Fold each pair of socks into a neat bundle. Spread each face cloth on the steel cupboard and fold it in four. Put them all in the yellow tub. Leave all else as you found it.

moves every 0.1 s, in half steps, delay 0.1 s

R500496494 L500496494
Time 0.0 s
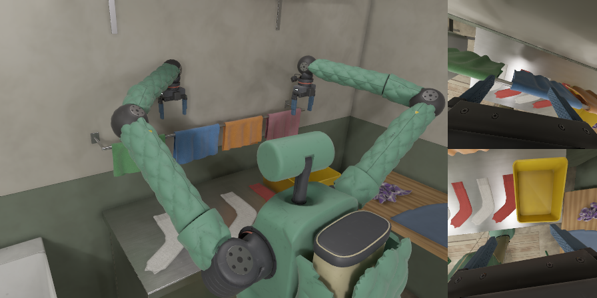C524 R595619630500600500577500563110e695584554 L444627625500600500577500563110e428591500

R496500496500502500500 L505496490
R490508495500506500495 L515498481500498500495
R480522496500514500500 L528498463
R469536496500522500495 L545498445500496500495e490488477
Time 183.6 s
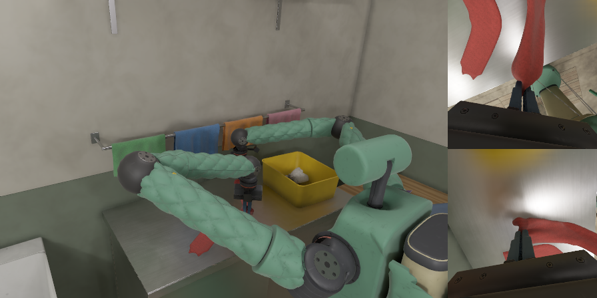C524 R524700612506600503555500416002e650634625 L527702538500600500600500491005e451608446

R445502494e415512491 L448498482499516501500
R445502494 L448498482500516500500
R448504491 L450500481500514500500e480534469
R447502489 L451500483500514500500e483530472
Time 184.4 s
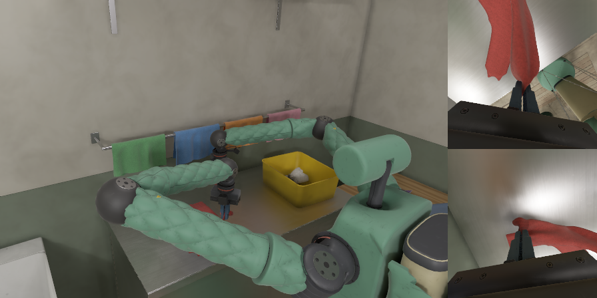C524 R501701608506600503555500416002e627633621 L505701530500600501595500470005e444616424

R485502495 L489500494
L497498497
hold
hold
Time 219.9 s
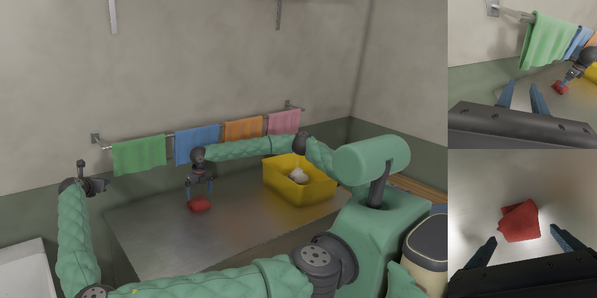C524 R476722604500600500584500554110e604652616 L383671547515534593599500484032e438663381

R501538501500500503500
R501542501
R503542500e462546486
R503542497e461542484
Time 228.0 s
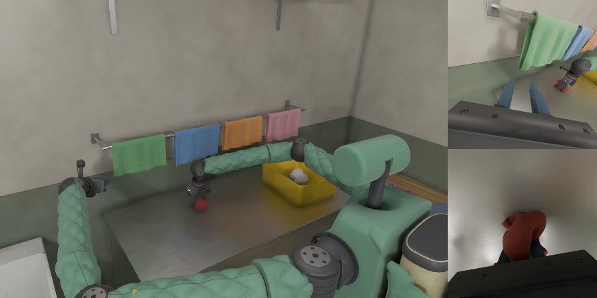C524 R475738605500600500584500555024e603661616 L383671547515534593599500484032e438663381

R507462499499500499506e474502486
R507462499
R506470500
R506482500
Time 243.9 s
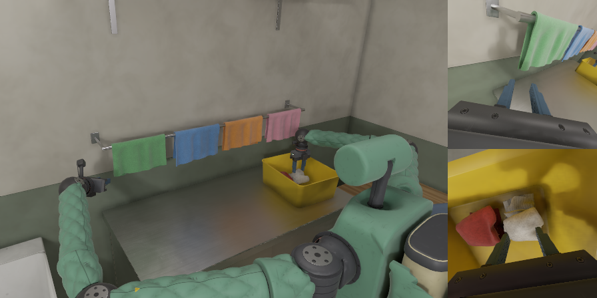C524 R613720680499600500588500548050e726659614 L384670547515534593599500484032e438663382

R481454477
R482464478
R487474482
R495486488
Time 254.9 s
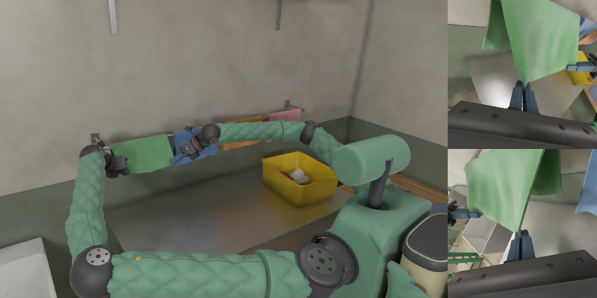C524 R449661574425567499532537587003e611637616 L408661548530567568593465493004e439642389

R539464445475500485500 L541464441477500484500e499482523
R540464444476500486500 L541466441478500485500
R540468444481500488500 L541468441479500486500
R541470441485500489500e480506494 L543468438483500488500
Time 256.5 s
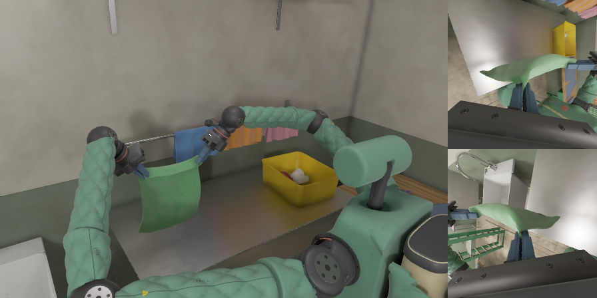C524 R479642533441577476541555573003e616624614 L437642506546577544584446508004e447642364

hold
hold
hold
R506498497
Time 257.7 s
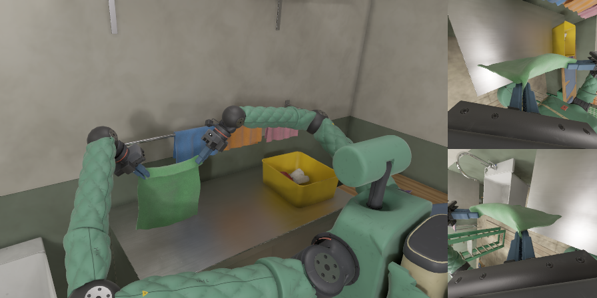C524 R479642533441577475541555573003e616624614 L437642506546577544584446508004e447642364

hold
hold
hold
hold
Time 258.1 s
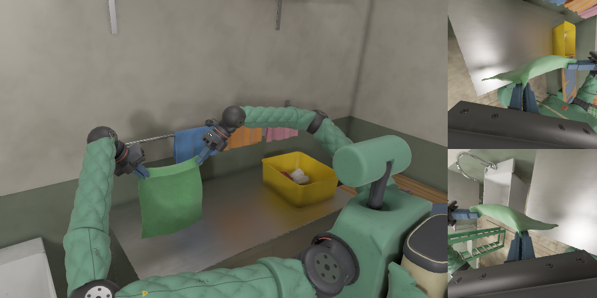C524 R479642533441577475541555573003e616624614 L437642506546577544584446508004e447642364

hold
hold
hold
hold
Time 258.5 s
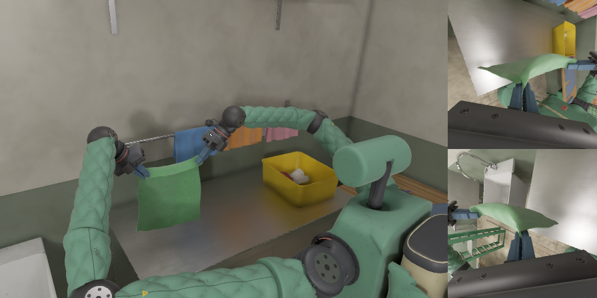C524 R479642533441577475541555573003e616624614 L437642506546577544584446508004e447642364

hold
hold
hold
hold
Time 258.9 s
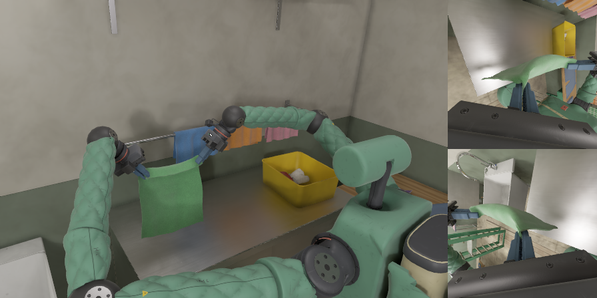C524 R479642533441577475541555573003e616624614 L437642506546577544584446508004e447642364

hold
hold
hold
hold
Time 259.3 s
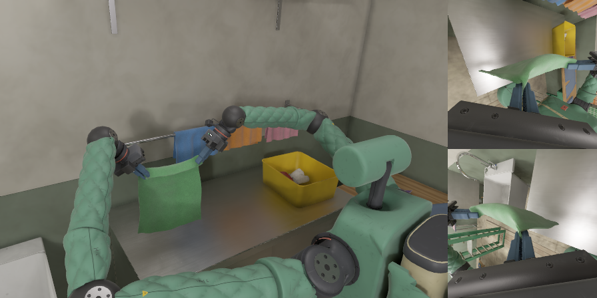C524 R479642533441577475541555573003e616624614 L437642506546577544584446508004e447642364

hold
hold
hold
hold
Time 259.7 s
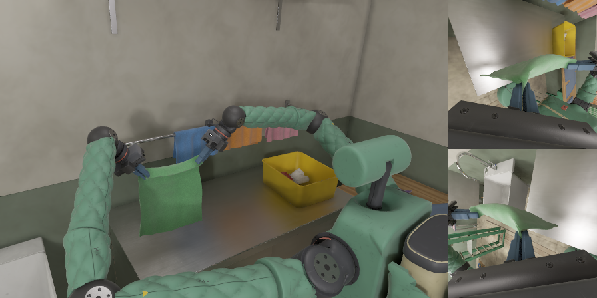C524 R479642533441577475541555573003e616624614 L437642506546577544584446508004e447642364

hold
hold
hold
hold
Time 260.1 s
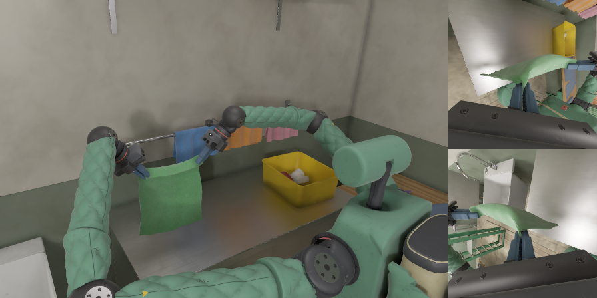C524 R479642533441577475541555573003e616624614 L437642506546577544584446508004e447642364

hold
hold
hold
hold
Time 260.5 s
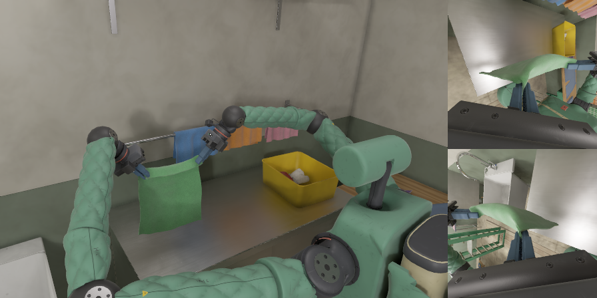C524 R479642533441577475541555573003e616624614 L437642506546577544584446508004e447642364

hold
hold
hold
hold
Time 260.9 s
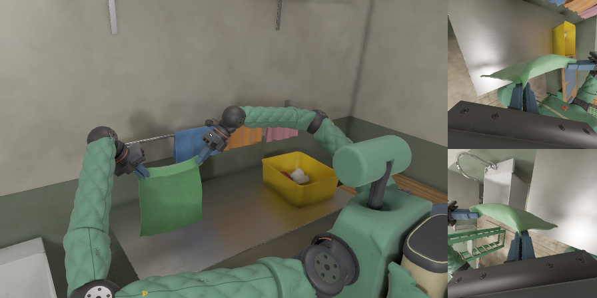C524 R479642533441577475541555573003e616624614 L437642506546577544584446508004e447642364

hold
hold
hold
hold
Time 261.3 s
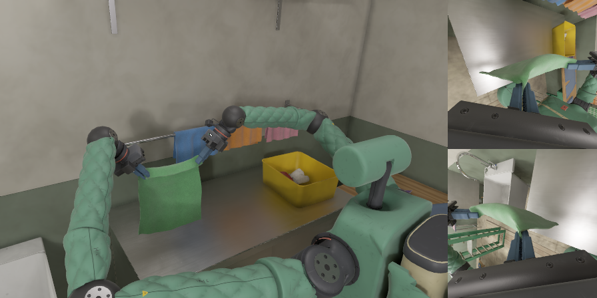C524 R479642533441577475541555573003e616624614 L437642506546577544584446508004e447642364

hold
hold
hold
hold
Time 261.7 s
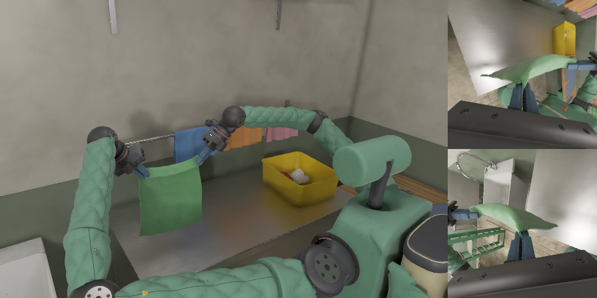C524 R479642533441577475541555573003e616624614 L437642506546577544584446508004e447642364

R507500505 L507500505
R509500513 L511500512
R516502526 L517502528
R524504541501500501500 L522504542
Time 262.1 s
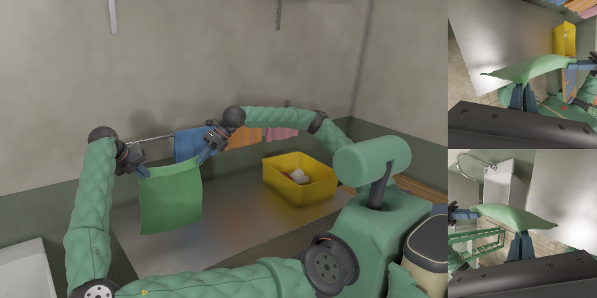C524 R480642534441577475541555573003e617625615 L438642507546577544584446508004e446642365

R530508556 L530506556503500500500e480474570
R534508566501502501500 L537506567e480472576
R535508571 L538508571e480474584
R537510572503500500500 L538510574503498500500e479478590
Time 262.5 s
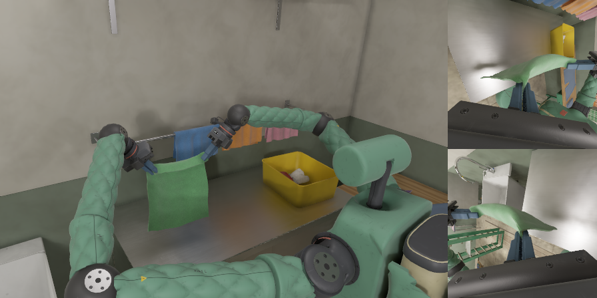C524 R485643546440576476541555573003e626629619 L443644519546577545584446507004e444637372

R538512574503500500500 L537508575e481478591
R537510572 L537508572503500500500e482480593
R538510574501502501500 L540510572503500500500e485478596
R538512574 L540510575
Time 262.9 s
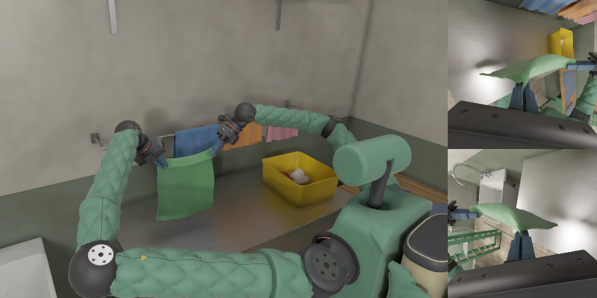C524 R493646564439576478540554574003e641635625 L451646537545576546584446506004e442631387

R538512574501500501500e533540513 L540508575503498500500
R538512574503500500500 L540510575
R537508572 L537510572503500500500
R537510572501500501500 L537510572501500501500e495488603
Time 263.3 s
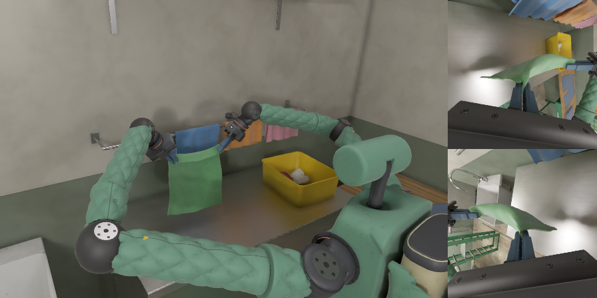C524 R500649580439576479540553575003e653640627 L458648553545576547584447506004e440628401

R538512574 L537508572503500503500e497488603
R540510572501502501500 L540506572e499494608
R540508572 L540510572503498500500e500498606
R540508572501500501500 L538510571e504498608
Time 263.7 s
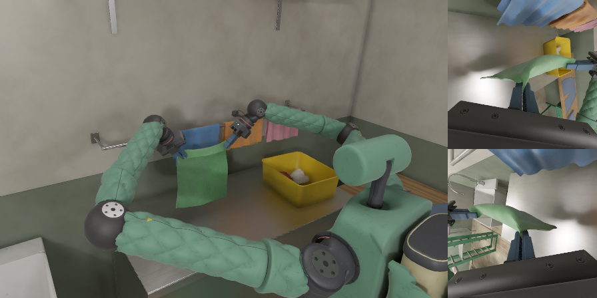C524 R507651594438576480540552575003e661644628 L464650567544576548585448505004e440625412

R538510574501500501500 L538510571e507498608
R537512572 L537512572501500501500
R538512574501500501500 L538512574
R537516572501500501500e508530503 L537514572503500500500e511514609
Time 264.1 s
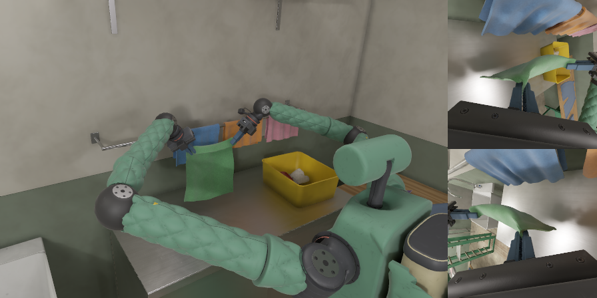C524 R514653610438576480540552576003e671649628 L472653583544576548585448505004e442621427

R535518571 L535520571e514514607
R533520565503502500500 L533522565503498500500
R525526551 L525524551
R517526539 L517524539
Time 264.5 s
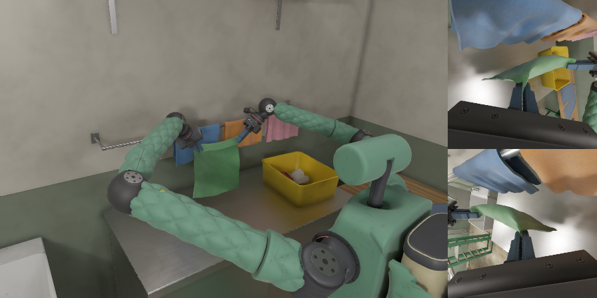C524 R521657626437576481539552576003e679652628 L479657599543576549585448504004e444620441

R509520524500500500500 L510520523
R505510512 L505512512
R503504503 L503504503
hold
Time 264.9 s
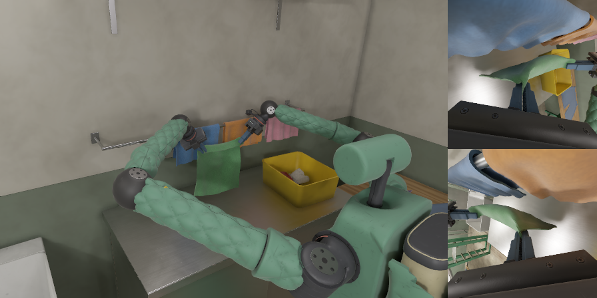C524 R524661633437576482539551576003e681655628 L482661606543575550585448504004e445622448

hold
L499500496500500500500
R499500496
hold
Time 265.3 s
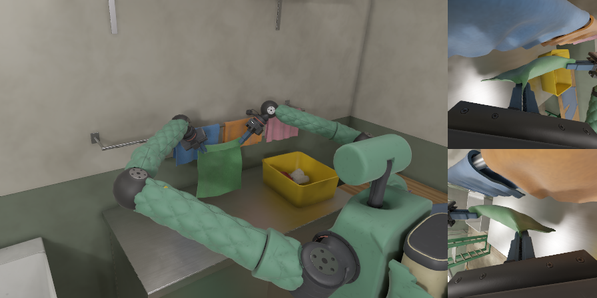C524 R524661633437576482539551576003e682656628 L482661606543575550586448504004e445622448

R497500494
R495500494 L496500496
L495500494
hold
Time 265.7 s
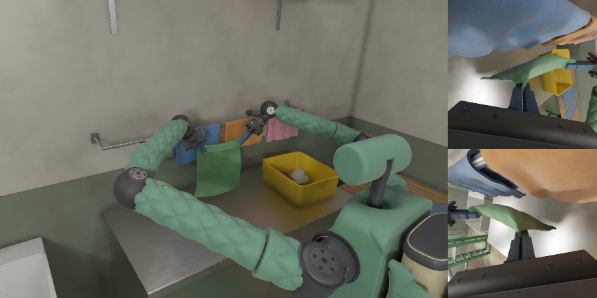C524 R524662633437576482539551576003e681656628 L482662606543575550586449504004e445622448

hold
hold
hold
R503502492 L502504493
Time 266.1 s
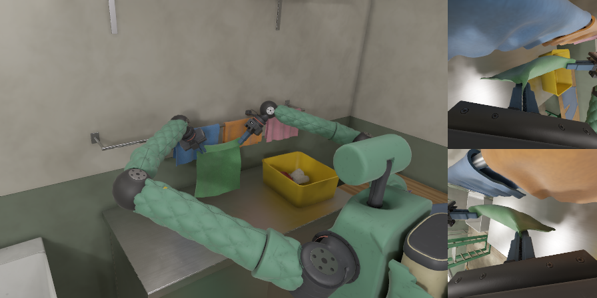C524 R523662633437576482539551576003e681656628 L481662605543575550586449504004e445622448

R506508486499500499500 L506508486499500499500
R511516476 L511516476497500497500e500522527
R515522467496500498500 L518522470497500497500
R521528461494500497500e494520503 L524528461494500497500
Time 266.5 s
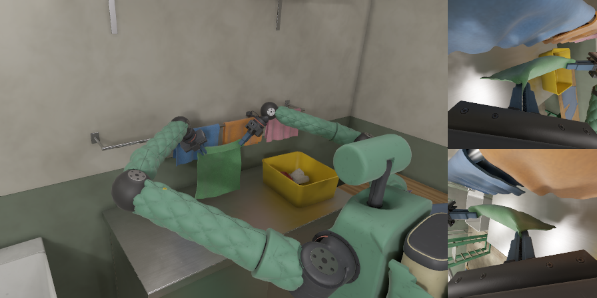C524 R525664630438576481540551576003e684657628 L483664603544576549585448505004e444622445

R526532457494500497500 L526534457494500497500
R526534457493500495500 L524536456494500497500
R524540456493500495500 L524540456493500495500
R524540458493500495500 L524540458492500494500
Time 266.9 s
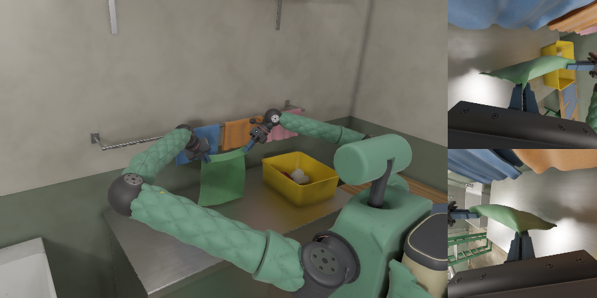C524 R530670622439576478541553574003e688659627 L488671595545576546584447506004e443624441

R524542458493500495500 L524542458492500494500e494532514
R524540458493500495500 L524542458493500495500e494528511
R524540458492500497500 L524540458493500495500e492532512
R524540458492500497500 L524540458493500495500e491536514
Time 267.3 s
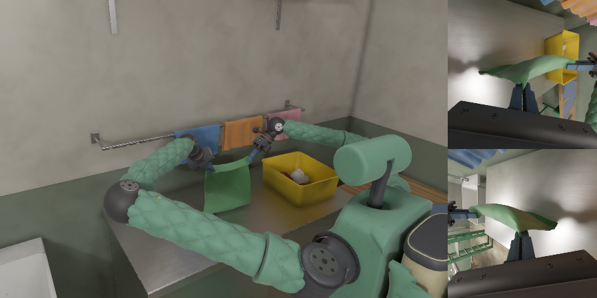C524 R535679614442577475543555572003e693662626 L493679587547577542583444509004e441626437

R521542461492500494500 L523542460493500495500e492536518
R521544461492500494500 L521546461492500494500e492536518
R521544461493500495500 L523544463492500494500e492536518
R523544463493500495500 L523544463493500495500e492536515
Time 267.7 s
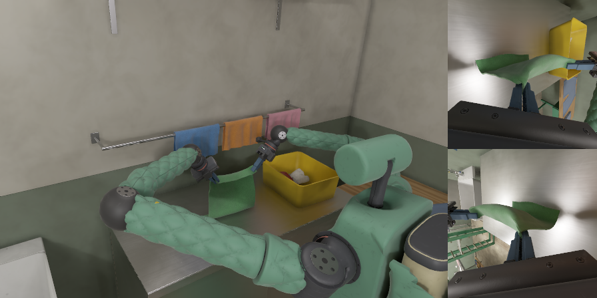C524 R541690606445578470545558568003e699666625 L498690578550578538580442513004e440630432

R523542460493500495500 L524542461493500495500e494534517
R524542461493500495500 L523542460493500495500e494534517
R524542461493500495500 L521542461493500495500
R521542461493500495500 L521544461493500495500
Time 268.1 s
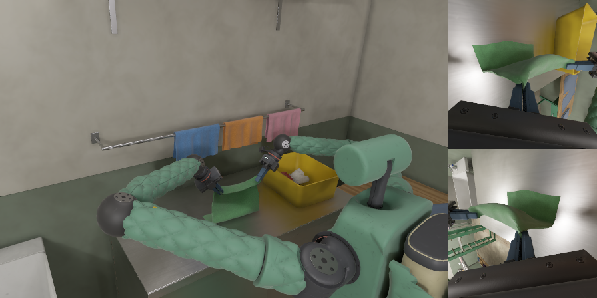C524 R545698599447578467546560566003e702669624 L503698572553578534579440515004e439632430

R523544460493500495500e489522502 L521544461493498495500
R523542460493500495500e489520502 L524542461492498494500
R523540463493500495500e491524502 L524542461492500494500
R524542461493500495500e489524502 L523544460493500495500
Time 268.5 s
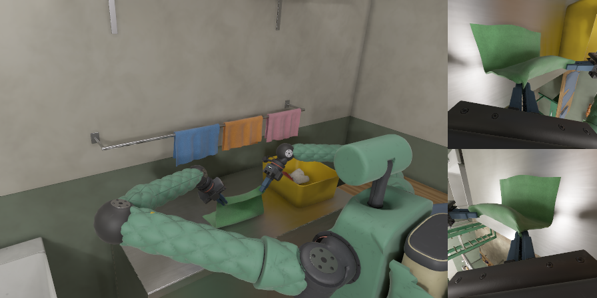C524 R550707591449578463548561563003e705671623 L508707564555578531577438518004e438636427

R523544460492500497500 L523542460493500495500
R523542460492500497500 L523542460493500495500e495530515
R523542460493500495500 L524542461493500495500
R524542461493500495500 L526542460493500495500
